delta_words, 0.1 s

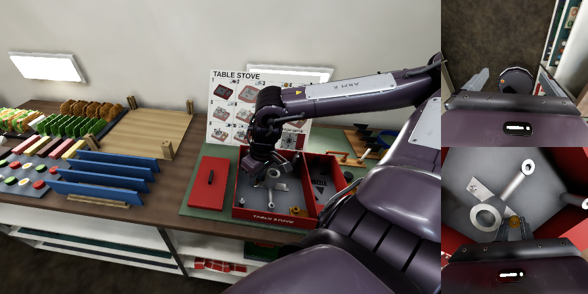R 118 490 363, 1 100 -1, -78 0 -62, 24. L -539 376 -102, 0 100 0, 16 0 99, 110. Base. Head -36 43. Camera 538, 0 68 73, 100 0 0

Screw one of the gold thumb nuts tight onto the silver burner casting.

R right 0 cw 4 open 15 L right 0 B500500500
